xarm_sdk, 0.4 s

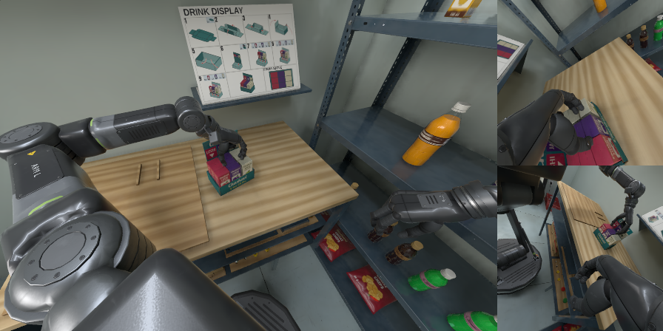R 407 -132 143, 0 -1 -100, -26 97 -1, 31, tips 15 24 124, 24 70 126, 7 70 126, -10 40 66, -22 39 60. L 402 350 141, -2 -1 -100, -93 35 2, 53, tips 15 -13 124, 24 -80 125, 6 -81 126, -10 -40 62, -22 -40 57. Base. Head 35 43. Camera 74 48 542, 58 41 -70, 57 -82 -2
right.set_servo_cartesian([407.4, -132.0, 142.9, -179.6, -0.1, -165.1])
right.set_gripper_position(276)
right.move_thumb(15.3, 23.6, 124.2)
right.move_index(23.5, 69.7, 125.7)
right.move_middle(6.9, 69.8, 125.8)
right.move_ring(-10.1, 40.0, 65.9)
right.move_little(-21.6, 39.2, 59.7)
left.set_servo_cartesian([401.6, 350.0, 140.7, 178.8, -0.8, -110.8])
left.set_gripper_position(467)
left.move_thumb(14.9, -12.7, 124.4)
left.move_index(23.7, -80.1, 125.4)
left.move_middle(6.4, -80.8, 125.6)
left.move_ring(-10.1, -39.7, 62.2)
left.move_little(-21.6, -39.7, 56.6)
base.move(0.0, 0.0, 0.0)
head.move(34.5, 43.2)

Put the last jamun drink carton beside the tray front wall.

right.set_gripper_position(273)
right.move_thumb(15.1, 23.5, 124.2)
right.move_index(23.5, 69.9, 125.7)
right.move_ring(-10.2, 40.0, 65.7)
right.move_little(-21.3, 39.3, 59.2)
left.set_servo_cartesian([401.5, 349.8, 155.2, 178.8, -0.8, -110.8])
left.set_gripper_position(472)
left.move_index(23.7, -79.4, 125.6)
left.move_middle(6.4, -80.9, 125.6)
left.move_ring(-10.1, -40.4, 65.6)
left.move_little(-21.1, -39.2, 59.5)
base.move(0.1, -0.1, 0.0)
